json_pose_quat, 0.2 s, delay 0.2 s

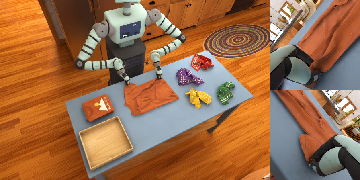R 364 -153 851, 14 3 -99, 96 22 14, 0, tips 10 37 102, 14 47 104, 4 47 104. L 421 121 852, 14 0 -99, -99 0 -14, 0, tips 12 -38 102, 14 -49 105, 3 -45 104. Base. Camera 1210 -522 2098, -50 27 -82, 43 90 3
{"right": {"position": [0.364, -0.153, 0.851], "rotation": [0.045, 0.620, 0.781, 0.057], "gripper": 0.000, "thumb": [0.010, 0.037, 0.102], "index": [0.014, 0.047, 0.104], "middle": [0.004, 0.047, 0.104]}, "left": {"position": [0.421, 0.121, 0.852], "rotation": [0.052, -0.704, 0.707, -0.051], "gripper": 0.000, "thumb": [0.012, -0.038, 0.102], "index": [0.014, -0.049, 0.105], "middle": [0.003, -0.045, 0.104]}, "base": [0.000, 0.000, 0.000]}

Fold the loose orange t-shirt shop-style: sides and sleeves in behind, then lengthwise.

{"right": {"position": [0.372, -0.153, 0.860], "rotation": [0.032, 0.627, 0.777, 0.043], "thumb": [0.015, 0.057, 0.092], "index": [0.017, 0.032, 0.097], "middle": [0.004, 0.040, 0.101]}, "left": {"position": [0.424, 0.122, 0.857], "rotation": [0.042, -0.705, 0.707, -0.040], "thumb": [0.016, -0.057, 0.092], "index": [0.017, -0.031, 0.097], "middle": [0.004, -0.039, 0.100]}}
